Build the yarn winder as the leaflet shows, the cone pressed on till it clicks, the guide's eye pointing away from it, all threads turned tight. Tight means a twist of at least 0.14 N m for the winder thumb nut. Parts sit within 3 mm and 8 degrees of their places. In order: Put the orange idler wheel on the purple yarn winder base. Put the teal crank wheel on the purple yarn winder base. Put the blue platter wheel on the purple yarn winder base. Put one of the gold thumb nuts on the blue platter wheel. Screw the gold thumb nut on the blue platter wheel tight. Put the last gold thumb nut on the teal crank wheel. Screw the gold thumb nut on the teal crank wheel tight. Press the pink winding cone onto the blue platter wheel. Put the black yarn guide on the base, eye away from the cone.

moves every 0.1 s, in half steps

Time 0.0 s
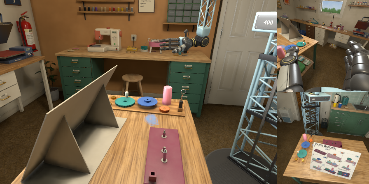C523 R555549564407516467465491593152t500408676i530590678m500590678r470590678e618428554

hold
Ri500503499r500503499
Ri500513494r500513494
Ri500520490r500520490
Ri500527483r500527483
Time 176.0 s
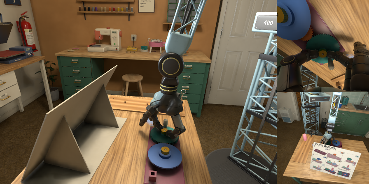C523 R528602392500600500445500583020t500477658i530604673m500520660r470605671e564423390

R498500499501568503500t500505497r500495503
R498500499500526500500
Rr500496502
Rr500498501
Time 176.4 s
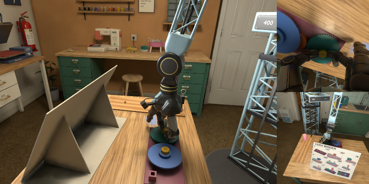C523 R528602392500600500473500596020t500476657i530604673m500520660r470600674e565424387

Rt500504498m500492497
Rt500501499m500497499r500501499
R498500499500494500500t500499500m500500501r500502499
R498500499500480500500m500501500
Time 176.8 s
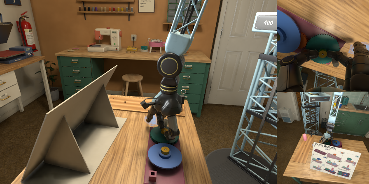C523 R528602392500600500471500596023t500475657i530604673m500521661r470600674e565424387

R498500499500460500500t500499500
R498500499500428500500t500499500m500501499
R499500502500400500500t500497500m500502499
R499500502500388500500t500495500m500504499
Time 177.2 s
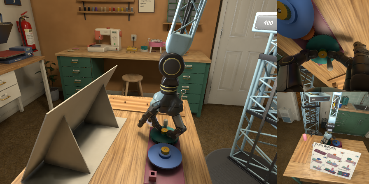C523 R528602392499600500423499564026t500474657i530604673m500523660r470601674e563423392

R499498502498386499500t500497500
R498498499498386499500i500508495m500503500r500508495
R499500502500386500500i500511492r500515490
R500500500501386498500t500500501i500510493r500515490
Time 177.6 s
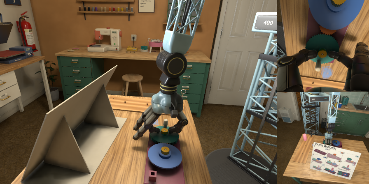C523 R527602392499600500401499486032t500471657i530611668m500526660r470611668e559422400

R503500499501394498500i500505496r500514489
R499500502500434500500i500513489r500510492
R501500503500476500500i500512490r500507494
Ri500511491
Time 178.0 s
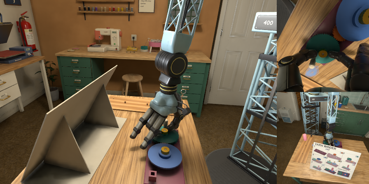C523 R527602393500600500415500447032t500471658i530619662m500527660r470623658e558422404

hold
Rt500502500m500499501r500501499
Rt500505500i500502498m500495501
Rt500509500m500492500
